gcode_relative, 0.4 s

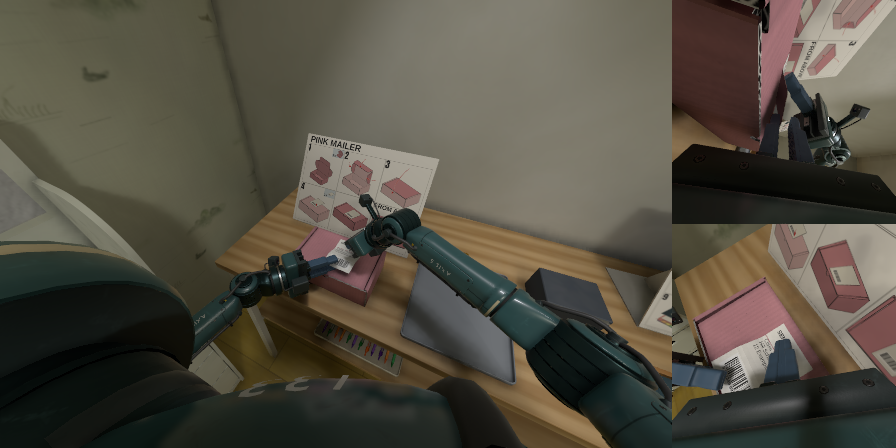R 523 196 87, 24 60 -76, 93 -36 1, 0. L 438 209 93, 77 -64 -7, 9 1 100, 13. Base. Head 26 42. Camera 104 36 563, 67 33 -67, 44 -90 0

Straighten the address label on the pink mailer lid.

T1 G91 G1 X0.6 Y0.2 Z-1.4 A0.0 B0.0 C0.0 S0.2
T2 G91 G1 X-11.7 Y9.9 Z1.6
